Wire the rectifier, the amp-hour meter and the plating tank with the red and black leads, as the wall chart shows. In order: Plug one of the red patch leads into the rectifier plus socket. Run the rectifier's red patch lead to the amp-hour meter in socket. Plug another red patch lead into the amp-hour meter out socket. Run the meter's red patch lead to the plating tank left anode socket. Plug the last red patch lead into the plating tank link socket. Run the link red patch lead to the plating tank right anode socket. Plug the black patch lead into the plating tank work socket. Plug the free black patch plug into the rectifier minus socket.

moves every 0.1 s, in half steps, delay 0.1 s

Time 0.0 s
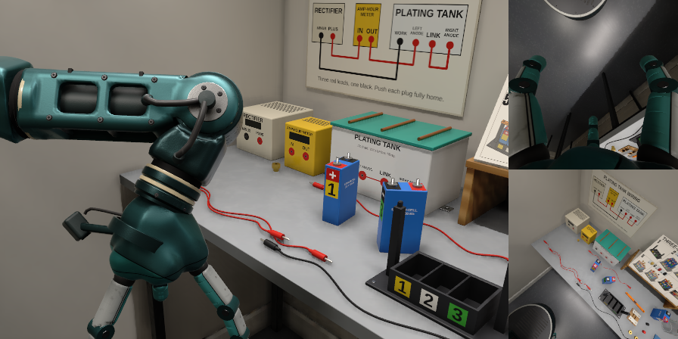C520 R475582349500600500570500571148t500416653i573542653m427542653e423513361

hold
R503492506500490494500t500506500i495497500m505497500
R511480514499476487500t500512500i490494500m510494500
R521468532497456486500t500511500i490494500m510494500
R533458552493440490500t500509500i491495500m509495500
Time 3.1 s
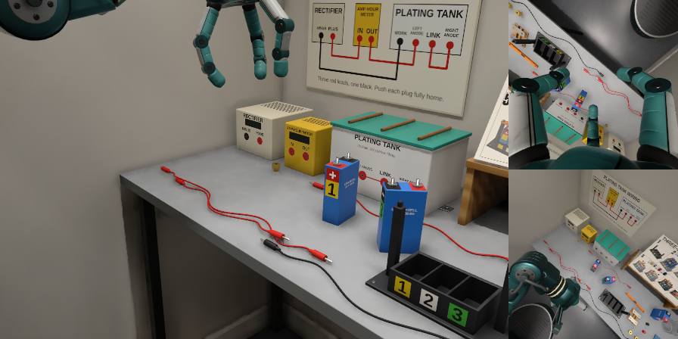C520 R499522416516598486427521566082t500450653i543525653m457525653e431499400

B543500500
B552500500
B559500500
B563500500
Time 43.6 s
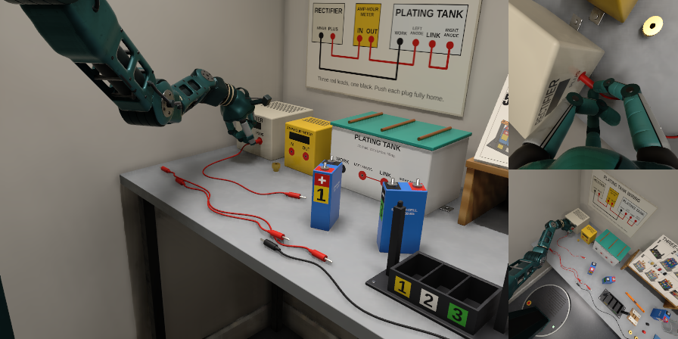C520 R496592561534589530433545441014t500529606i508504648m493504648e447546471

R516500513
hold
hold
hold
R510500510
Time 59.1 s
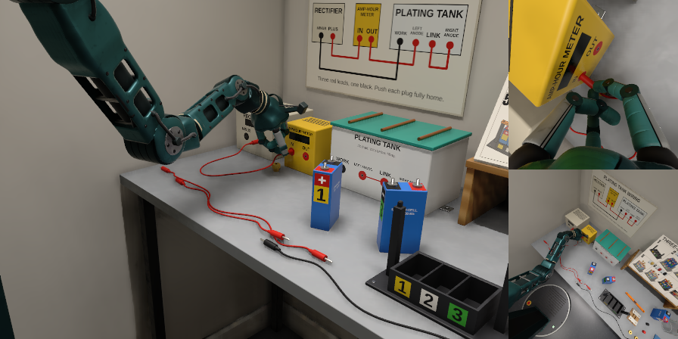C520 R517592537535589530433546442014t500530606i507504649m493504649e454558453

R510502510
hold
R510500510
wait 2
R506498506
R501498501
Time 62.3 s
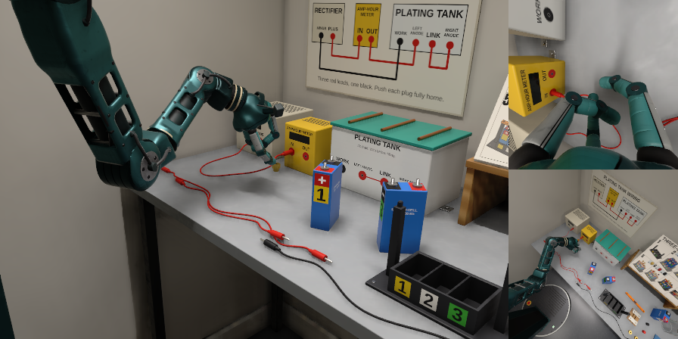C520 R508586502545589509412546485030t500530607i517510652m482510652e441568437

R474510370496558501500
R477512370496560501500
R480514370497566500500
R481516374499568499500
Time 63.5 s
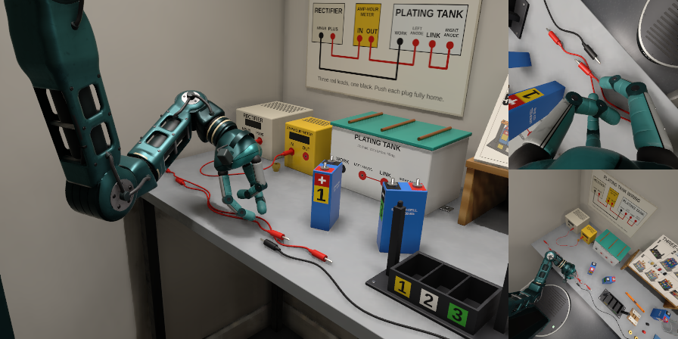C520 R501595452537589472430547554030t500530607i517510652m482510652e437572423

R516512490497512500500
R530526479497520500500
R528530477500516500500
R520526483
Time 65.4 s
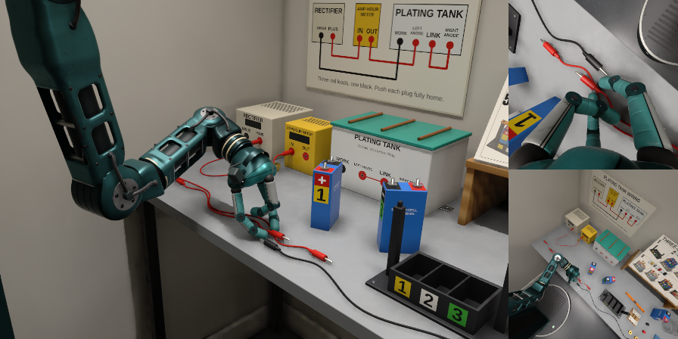C520 R507603448534588468435547560029t500530607i517510652m483510652e439571423

hold
Ri487493490m513493490
hold
Ri489494492m511494492
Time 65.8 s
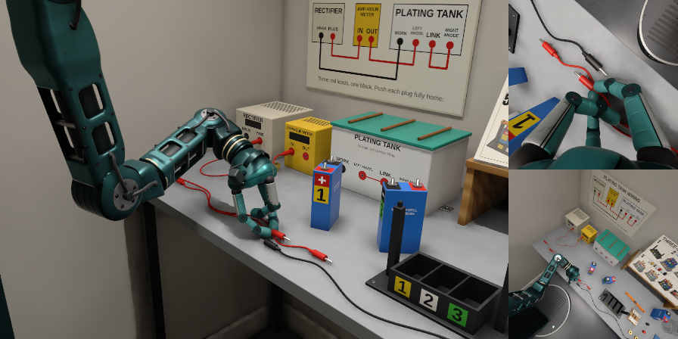C520 R507603448534588468435547560017t500530607i509505649m491505649e439571423

Rt500500499
Rt500500498
hold
Ri489494493
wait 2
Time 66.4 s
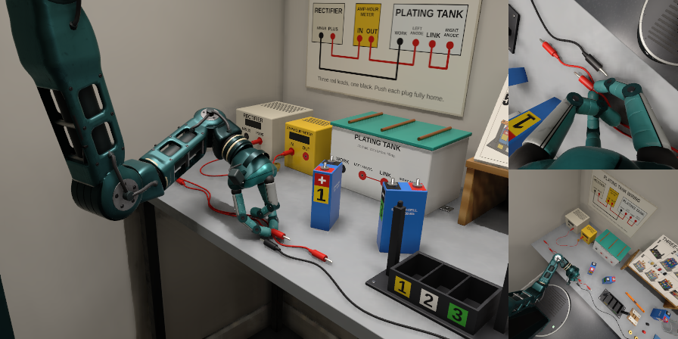C520 R507603448534588468435547560017t500530605i509505648m491505648e439571423

R500490500
R500478500
R499460501
R499448501
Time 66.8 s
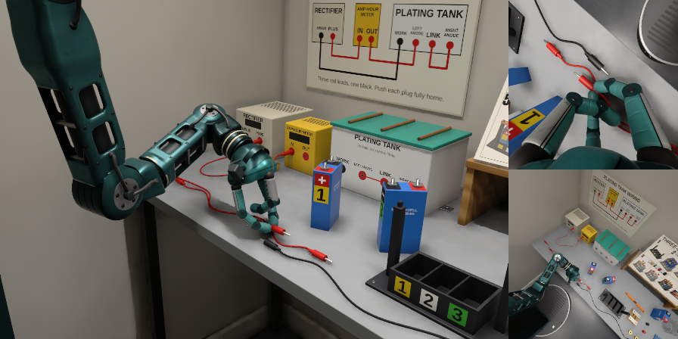C520 R507598448534588468435547560017t500529605i509505648m491505648e439571424

R500462500
hold
hold
R500500500
Rt500500501i489494496m511494496
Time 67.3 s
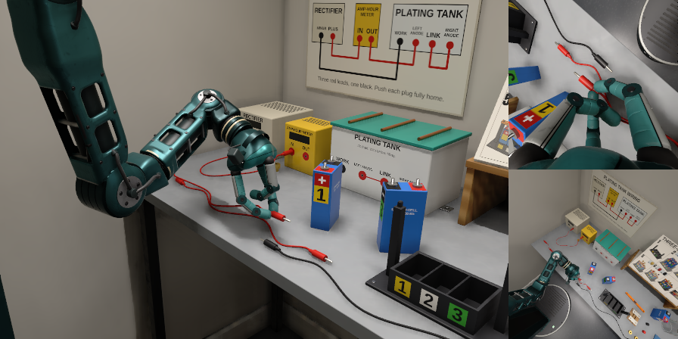C520 R507594448534588468435547560017t500530605i509505648m491505648e440571425

Ri485491491m515491491
Rt500500501
Rm516491490
hold
hold
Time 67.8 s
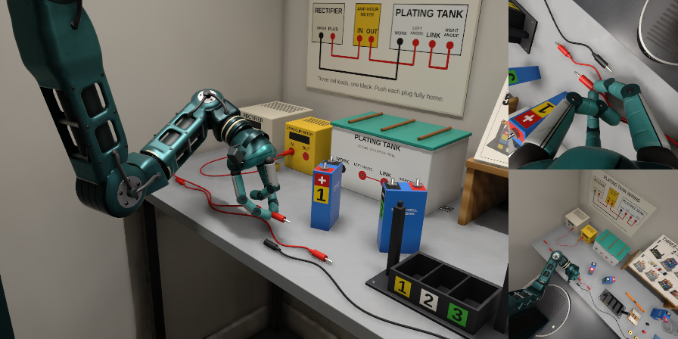C520 R507593448534588468435547560017t500530606i509505649m491505649e440571425

Rt500500499
hold
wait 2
R503480511501492501500
R506464523504482501500
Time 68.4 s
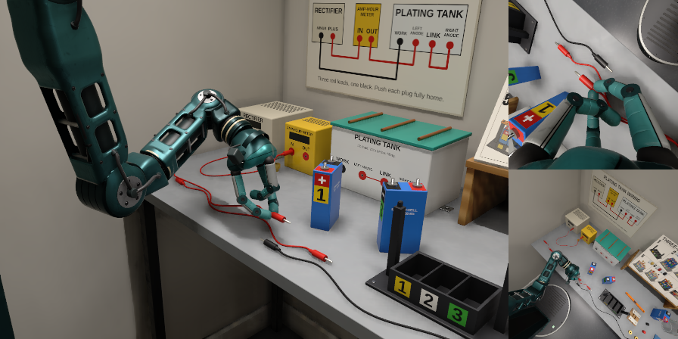C520 R507593448534588468435547560017t500530605i509505649m491505650e440571426

R509466542510468501500
R512480559514456503500
R510490569517450503500
R510496575518448501500
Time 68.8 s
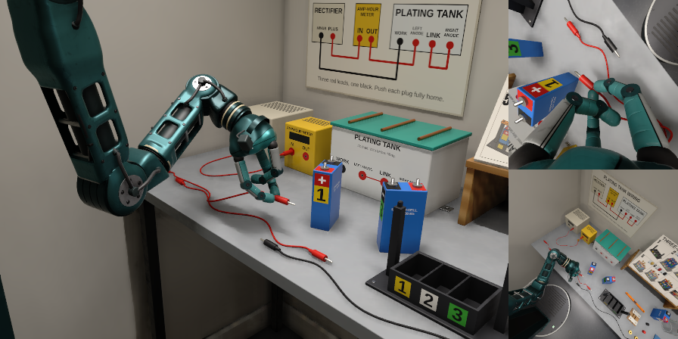C520 R509587457538590481423542548016t500530605i509505649m491505650e440571426

R510500578517450500500
R512502579518450498500
R516504583520450500500
R517506585520450500500
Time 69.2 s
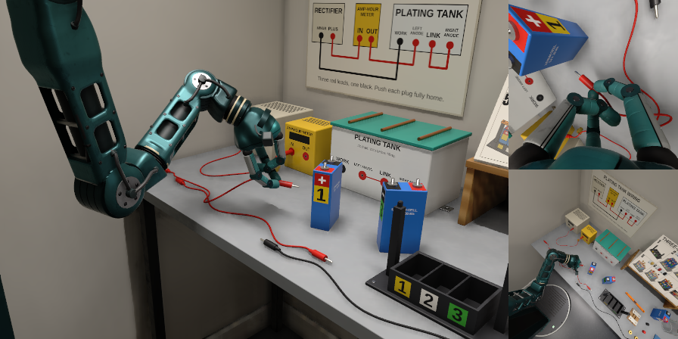C520 R511587474540591507410538521016t500530605i509505649m491505650e439571425

R520508585520450500500
R520510585520450500500
R517508585520450500500
R516508586521450498500
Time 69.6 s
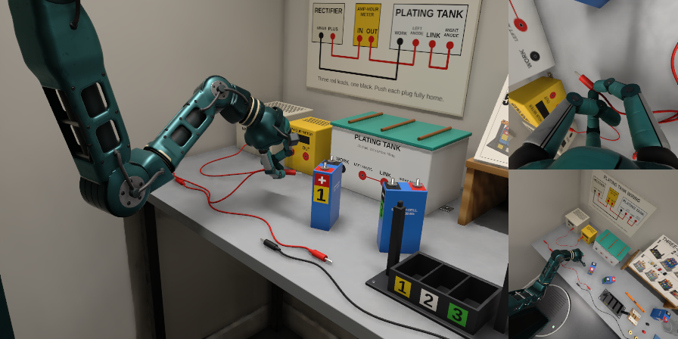C520 R515589495531588535408537489017t500530605i509505649m491505650e443570426

R515510588521450498500
R517510588518452498500
R522512575516464499500
R526514556510476499500
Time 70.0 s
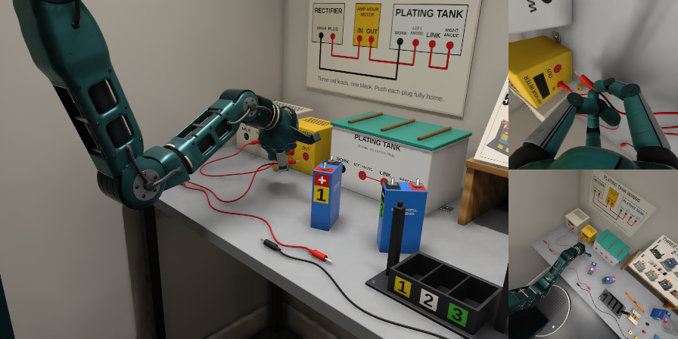C520 R517590512517583553415540465016t500529605i509505649m491505650e449568430

R521512535
R514508517503496500500
hold
hold
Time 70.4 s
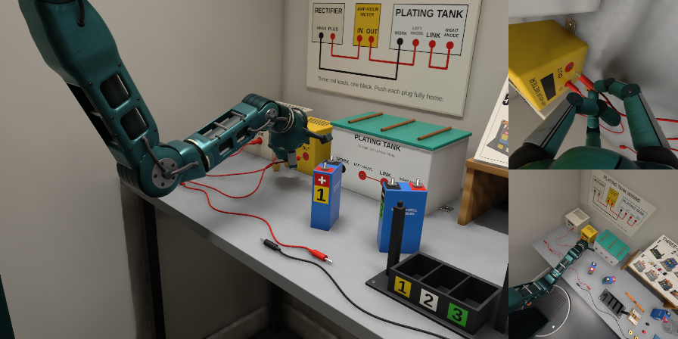C520 R522592521511581558420542457016t500530605i509505649m491505650e454566434

R500500500
hold
hold
R504500504
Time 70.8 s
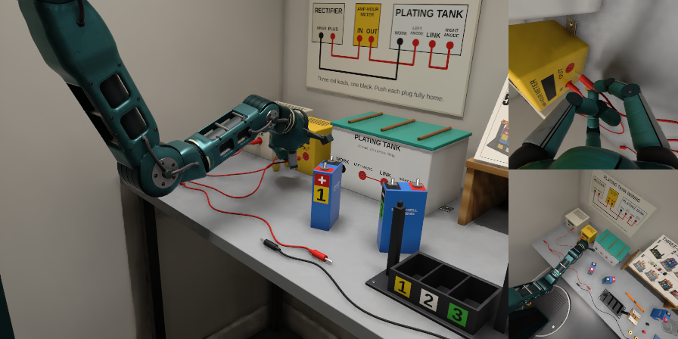C520 R522593521511580559420542457016t500529605i509505649m491505650e454566434

R511500508
R513500510
R510500507
R507498507
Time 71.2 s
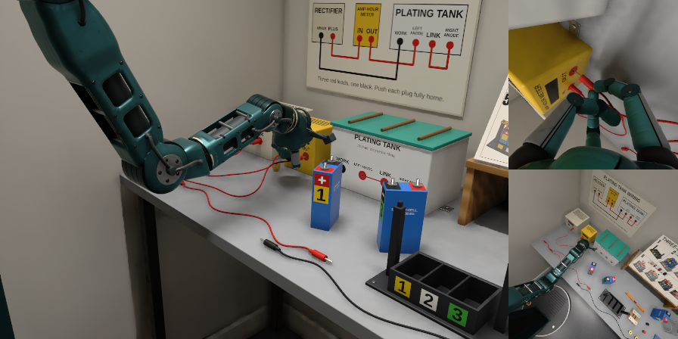C520 R524593523511580559420542457016t500530605i509505649m491505650e456565436

R506500506
hold
hold
R500500500
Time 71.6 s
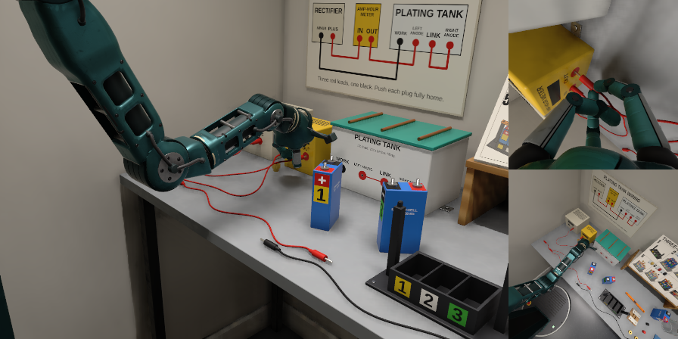C520 R524593523511580559420542457017t500530605i509505649m491505650e457564437

R496498496
R493500493
R491500492
hold
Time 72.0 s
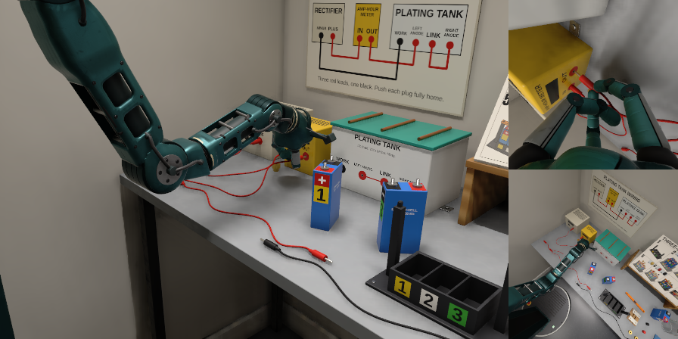C520 R523593522511580559420542457016t500529605i509505649m491505650e456565436

R497500497
hold
hold
hold
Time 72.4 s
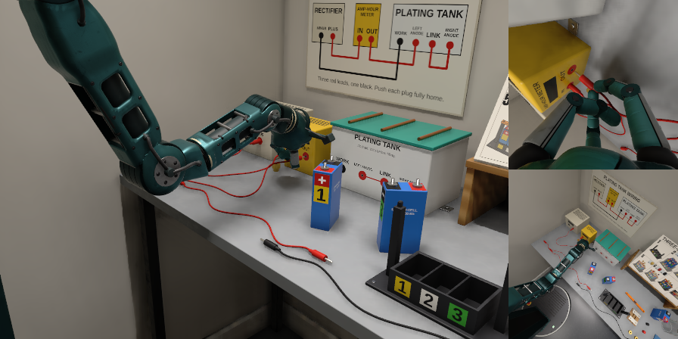C520 R523593522511580559420542457016t500530605i509505649m491505650e455565435

R500500506
R501502507
R504502507
R507500507
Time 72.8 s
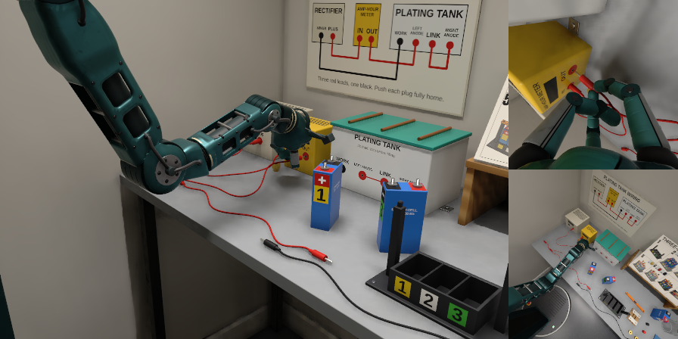C520 R523593523511580559420542457016t500530605i509505649m491505650e456565436

R507498507
R506500506
R503500503
R501500501
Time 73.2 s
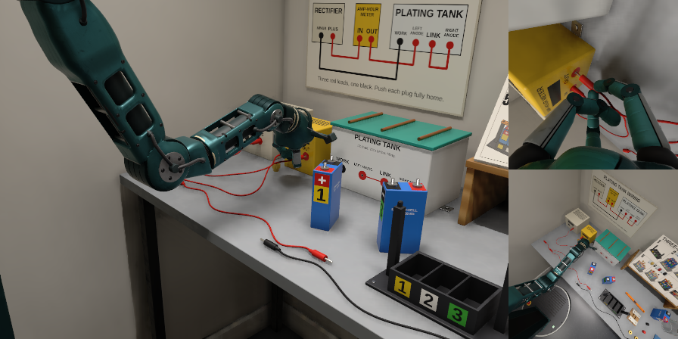C520 R524593524511580559420542457016t500530605i509505649m491505650e457564437

hold
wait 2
R501502501
R504502504
R507502507
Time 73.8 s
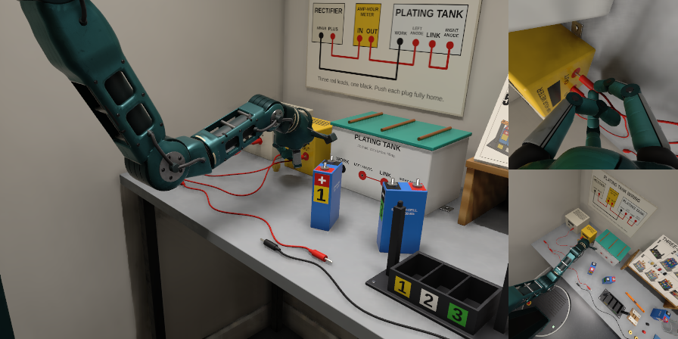C520 R524593524511580559420542457016t500529605i509505649m491505650e457564437

R509500508
R509498508
R506500506
R501504501
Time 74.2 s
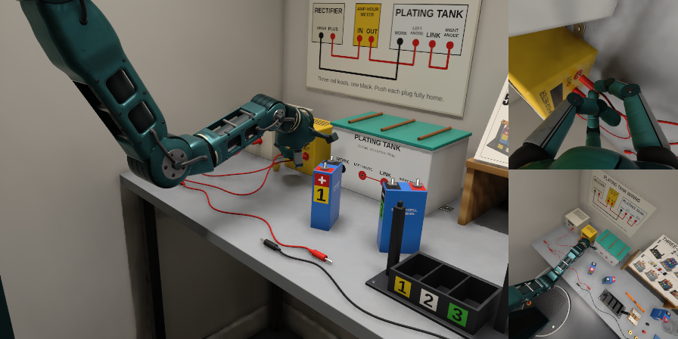C520 R525593525511580559420542457017t500530605i509505649m491505650e458563438

R500504500
hold
hold
hold
Rt500500501i502501498m499500498
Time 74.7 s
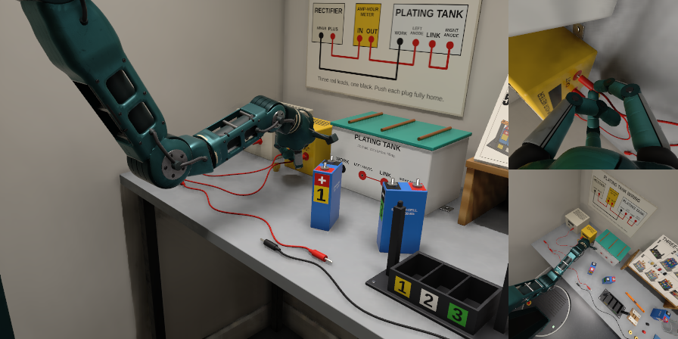C520 R525594525511580559420542457017t500530605i509505649m491505650e458563438

Ri509505499m491505499
Rt500500499i509505499m491505499
R500500500i509505498m491505498
Ri504502502m495503502
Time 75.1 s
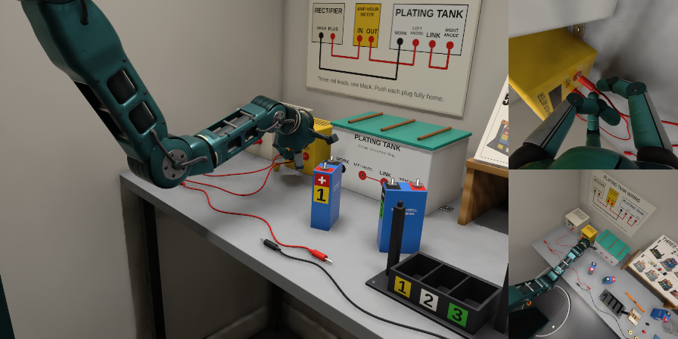C520 R525594525511580559420542457027t500530605i516509648m484509648e458563438

Ri500500503m500500503
Rt500500501i496498503m503498503
Rt500500502i497498503m503498503
hold
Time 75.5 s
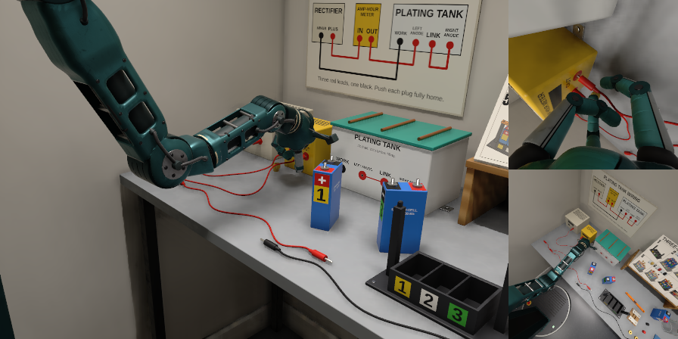C520 R525594525511580559420542457030t500530605i518510650m482510651e458563438

Rm501499501
hold
hold
R501496499
R503494500
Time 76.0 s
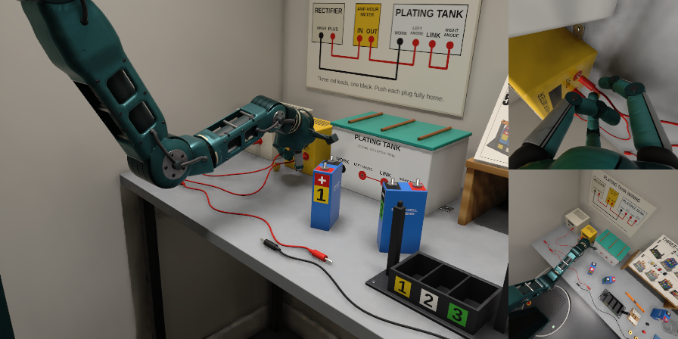C520 R525594525511580559420542457027t500530606i516509652m484509652e458563438

R503494500
hold
hold
hold
Ri483490492m517490492
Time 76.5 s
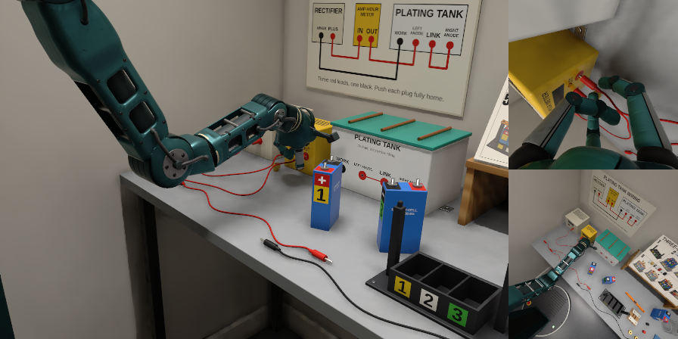C520 R526593525511580559420542457027t500530607i516509652m484509652e458563438

Ri482489490m518489490
Ri482490489m518490489
Ri482490486m518490486
hold
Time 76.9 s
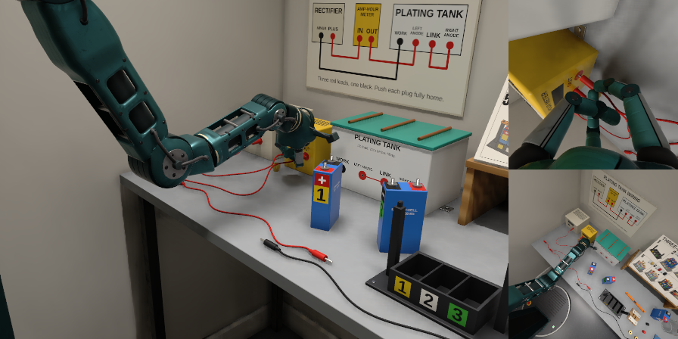C520 R526593525511580559420542457016t500530607i508505649m492505649e458563438

hold
Rt500500499
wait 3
R503498503
R506498506
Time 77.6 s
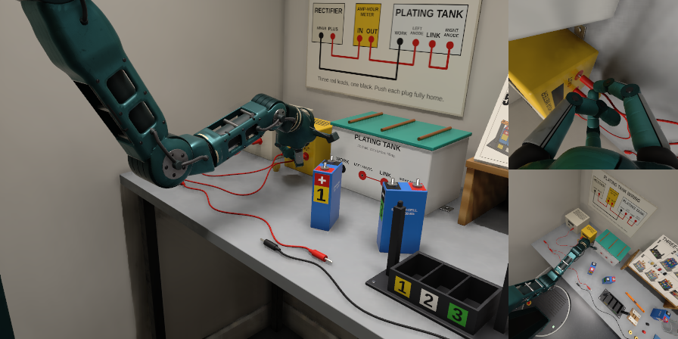C520 R526593525511580559420542457015t500530606i508505649m492505649e458563438

R509498508
R513498510
R516496510
R516494510
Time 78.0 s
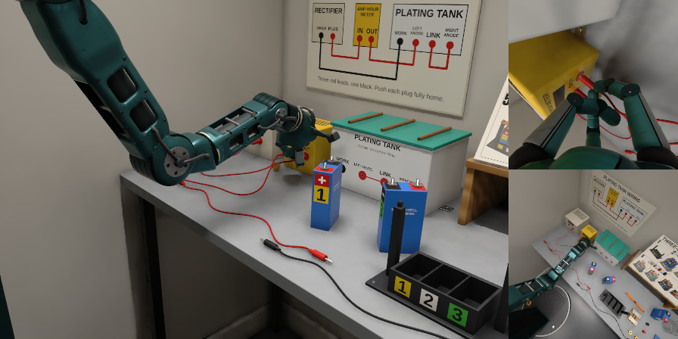C520 R526593526510581558420541457015t500529606i508505649m492505649e459563439

R516492510
hold
R513494510
R510498510
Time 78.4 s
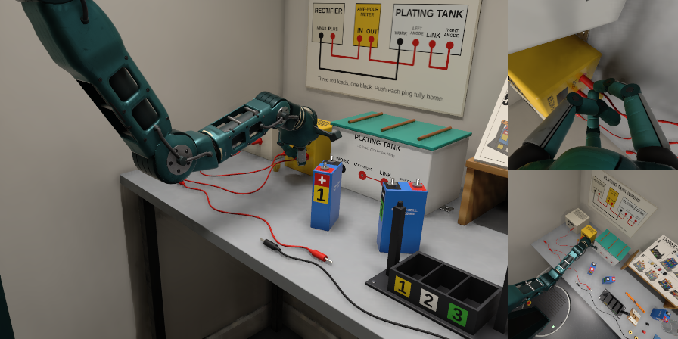C520 R527593526510581558420541457016t500530606i508505649m492505649e460562440

R510498510
R510500510
hold
hold
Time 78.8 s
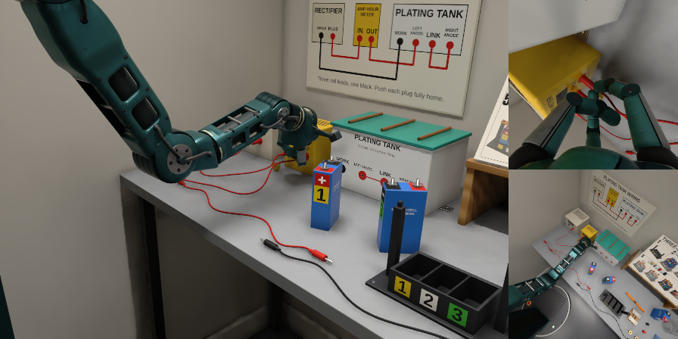C520 R527593526510581558420541457016t500529606i508505649m492505649e460562440

R511496508
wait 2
R506496506
R501496501
R497498497
R494498494
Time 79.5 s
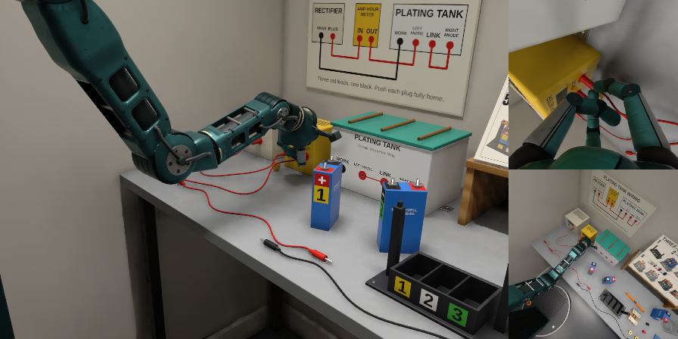C520 R527593526511581558420542457015t500530605i508505649m492505649e460562440

R493498496
hold
hold
hold
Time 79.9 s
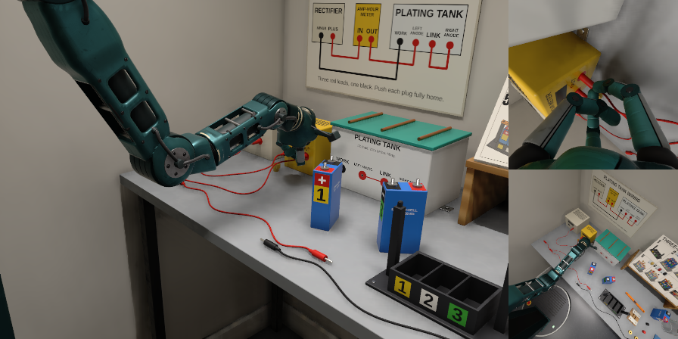C520 R526592526511580559420542458014t500529606i507504648m493504648e459563439

Rt500500499i501501499m499501499
Ri509505499m491505499
hold
Rt500500501i509505499m491505499
Ri508505503m492504503
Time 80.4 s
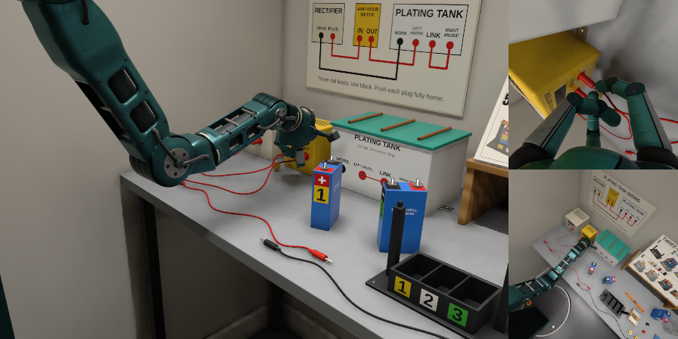C520 R526592526511580559420542457025t500530605i514508647m486508647e459563439

Rt500500502i503502505m497502505
Rt500500501i500500504m500500504
Ri498499503m502499503
hold
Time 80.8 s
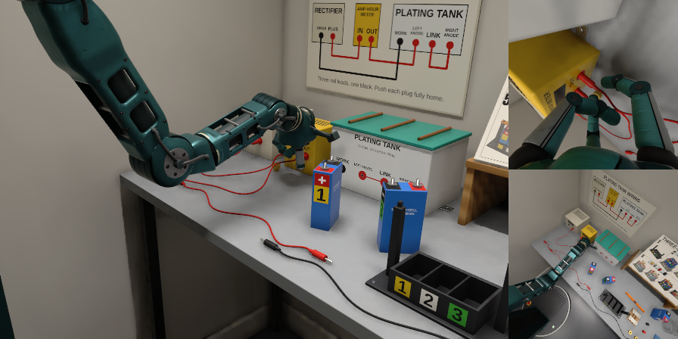C520 R526593526511580559420542457032t500530606i519511651m481511651e459563439

hold
hold
R493482484506504511500
R483464475511510528500
R469464478520518548500
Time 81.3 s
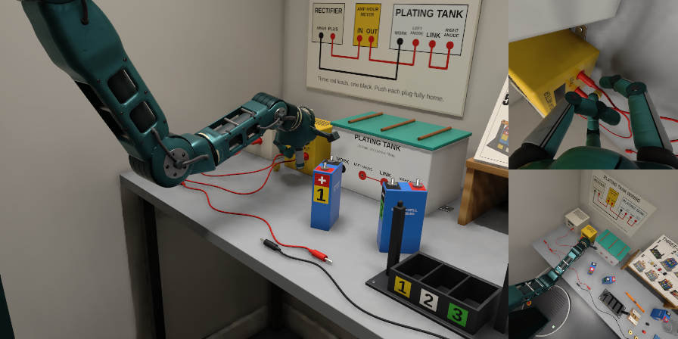C520 R525591525509580560418540459030t500530606i518510653m483510652e458563438

R456474487527524564500
R449486497527526569500
R449490506526528571500
R452488512524528572500
